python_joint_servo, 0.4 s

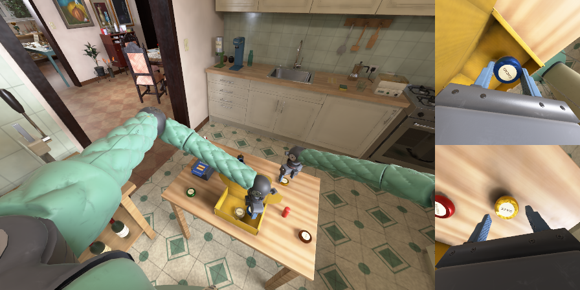R joints 72 33 -104 79 78 -64 15, 840 -190 809, 0 0 -100, 57 -82 0, 73. L joints 76 25 -114 115 64 -69 28, 542 -19 864, 0 0 -100, -94 -35 0, 55. Torso joints 857. Base. Camera 147 25 1623, 70 23 -67, 31 -95 0
right.servo_j([1.252, 0.581, -1.810, 1.379, 1.357, -1.111, 0.270])
right.gripper.move(0.073)
left.servo_j([1.330, 0.441, -1.998, 2.004, 1.115, -1.203, 0.484])
left.gripper.move(0.055)
torso.move(0.857)
base.move(0.000, 0.000, 0.000)

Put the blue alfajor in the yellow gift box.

right.servo_j([1.250, 0.581, -1.810, 1.377, 1.358, -1.110, 0.268])
right.gripper.move(0.070)
left.servo_j([1.304, 0.435, -2.006, 1.975, 1.093, -1.188, 0.475])
left.gripper.move(0.053)
